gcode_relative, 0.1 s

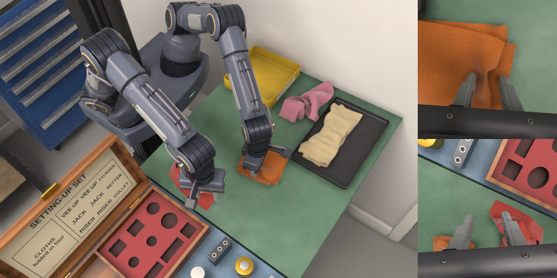R 538 -272 162, 0 0 -100, -87 -50 0, 42. L 557 -62 22, 0 1 -100, 20 -98 -1, 34. Camera 889 -548 1091, -41 38 -83, 78 62 -10

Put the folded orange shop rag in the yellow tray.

T2 G91 G1 X-0.1 Y-1.1 Z0.7 A-0.3 B-0.4 C0.0 S46.0
